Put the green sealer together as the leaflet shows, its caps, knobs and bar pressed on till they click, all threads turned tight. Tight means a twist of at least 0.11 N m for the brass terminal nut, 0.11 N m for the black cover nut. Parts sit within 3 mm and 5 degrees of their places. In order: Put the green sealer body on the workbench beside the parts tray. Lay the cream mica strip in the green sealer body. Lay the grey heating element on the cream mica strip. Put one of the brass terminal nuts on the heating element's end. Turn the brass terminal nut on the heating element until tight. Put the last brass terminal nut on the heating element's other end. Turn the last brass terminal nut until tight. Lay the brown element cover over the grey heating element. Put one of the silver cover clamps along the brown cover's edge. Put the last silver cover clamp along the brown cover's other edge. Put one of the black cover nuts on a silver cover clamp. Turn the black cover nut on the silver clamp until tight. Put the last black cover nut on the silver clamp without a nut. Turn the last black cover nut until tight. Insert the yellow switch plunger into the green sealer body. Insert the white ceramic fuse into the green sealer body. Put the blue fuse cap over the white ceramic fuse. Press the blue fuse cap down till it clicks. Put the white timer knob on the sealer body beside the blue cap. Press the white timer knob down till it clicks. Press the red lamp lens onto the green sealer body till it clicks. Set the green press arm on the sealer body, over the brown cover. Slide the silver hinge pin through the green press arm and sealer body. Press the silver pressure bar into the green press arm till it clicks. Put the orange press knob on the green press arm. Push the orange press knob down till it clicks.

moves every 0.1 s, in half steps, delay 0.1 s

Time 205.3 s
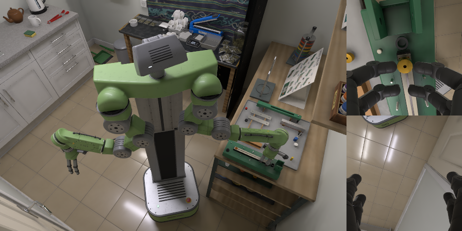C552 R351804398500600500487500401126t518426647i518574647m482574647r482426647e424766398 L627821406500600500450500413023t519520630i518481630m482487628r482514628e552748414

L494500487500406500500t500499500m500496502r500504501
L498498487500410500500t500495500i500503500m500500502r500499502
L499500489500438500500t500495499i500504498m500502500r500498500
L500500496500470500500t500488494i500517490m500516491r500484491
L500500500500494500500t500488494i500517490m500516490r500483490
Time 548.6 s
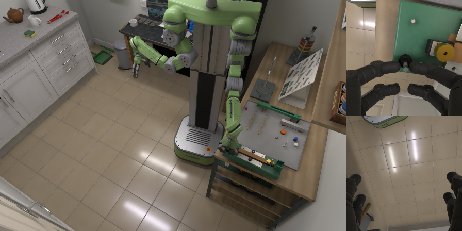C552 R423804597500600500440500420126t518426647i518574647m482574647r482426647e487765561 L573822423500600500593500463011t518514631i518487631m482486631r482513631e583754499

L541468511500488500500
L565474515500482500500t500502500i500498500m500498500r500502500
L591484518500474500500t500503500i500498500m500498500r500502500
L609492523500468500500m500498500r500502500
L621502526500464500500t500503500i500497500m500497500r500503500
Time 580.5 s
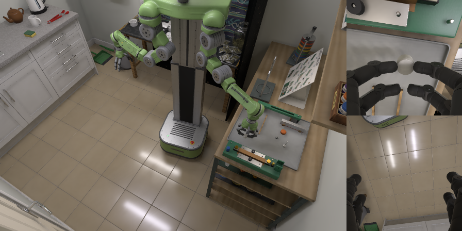C552 R385804616500600500440500420126t518426647i518574647m482574647r482426647e450764580 L600818449501600500408501539020t519519631i518483631m482487630r482513630e563747517

L421508478501498502500r500501500
L447514486i501503499
L467516491i501503499m500499501r500501500
L485516496i501503499
L496510500i501503498
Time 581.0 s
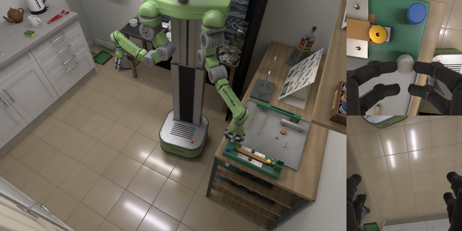C552 R385804616500600500440500420126t518426647i518574647m482574647r482426647e449764580 L584821445500600501407500538020t519519631i518483631m482487630r482514630e559748516

L500504500498500501500i501503498m500500499
Li501504498r500499499
Lt500497499i501504498m500501499
Lt500496499i501506498m500503499r500497499
L501500502t500495498i501507497m500504499r500496499
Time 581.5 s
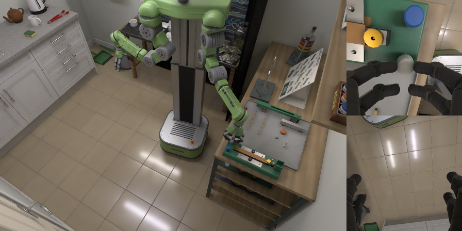C552 R385804616500600500440500420126t518426647i518574647m482574647r482426647e449764580 L584822444500600500407500538020t519519631i518483631m482487629r482513629e559748516

Li501507497r500497499
Lt500497498i501506497m500501500r500499500
Li501504498m500498501r500502501
Lt500498499i501504498m500497501r500503501
L500498500i501503499
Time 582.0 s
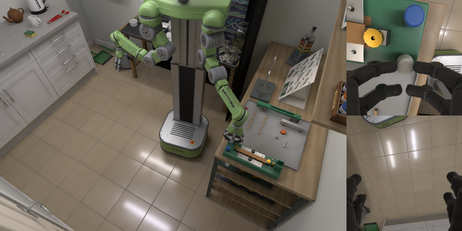C552 R385804616500600500440500420126t518426647i518574647m482574647r482426647e449764580 L584822445500600500407500538020t519519631i518483631m482488629r482512629e559748517

L499500498i501503499
L499504498i501503499m500499501
L500510500r500501500
L500514500t500499499m500499500
L501514502i501503499m500499500
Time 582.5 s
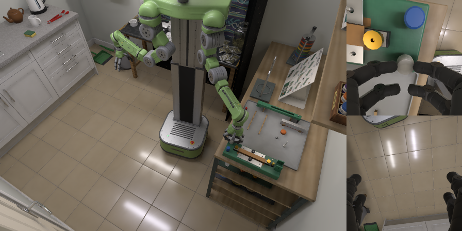C552 R385804616500600500440500420126t518426647i518574647m482574647r482426647e449764580 L584824444500600500407500538020t519519631i518483631m482487630r482514630e559749516

L501510502i501503499
L501506502t500497499i501504498m500501499r500499500
Lt500496498i501506497m500503498r500497499
Lt500495498i501507497m500504498r500496498
Li501507497
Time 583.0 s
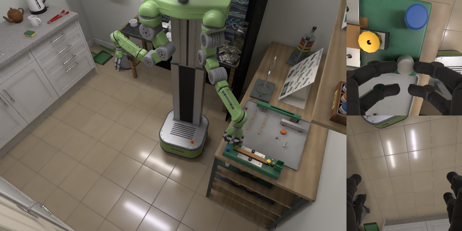C552 R385804616500600500440500420126t518426647i518574647m482574647r482426647e449764580 L584825444500600500407500538020t519519630i518483631m482488628r482512629e559750516

Li501507497r500499499
Lt499496499i501505498m500499501r500501501
Lt499497499i501505498m500498501r500502501
L502502504i501504498
Lt500498499i501503499m500498501r500502501
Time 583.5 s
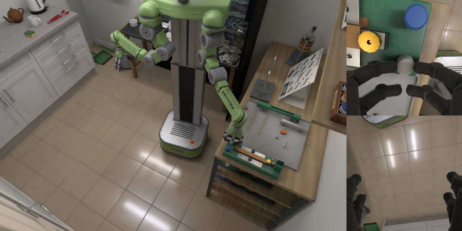C552 R385804616500600500440500420126t518426647i518574647m482574647r482426647e449764580 L584825444500600500407500538020t518519631i518483631m482489629r482512629e559750516

Li501503499m500498501r500502501
Li501503499
Li501503499
Lt500499499i501502499
Lt500499500i500501500
Lt500501500i500499500
L501500502t500502500i500498500m500498500r500502500
Lt500503500i500497500m500497500r500503500
Lt500503500i500497500m500497500r500503500
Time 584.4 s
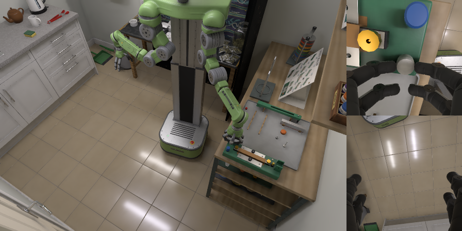C552 R385804616500600500440500420126t518426647i518574647m482574647r482426647e449764580 L584826444500600500407500538025t518522630i518481631m482485630r482515630e559750516

hold
Lt500499500m500496500r500503500
Lt500499500m500495500r500504500
L500494500m500496501r500504501
L500492500t500498500i500501499m500499501r500501501
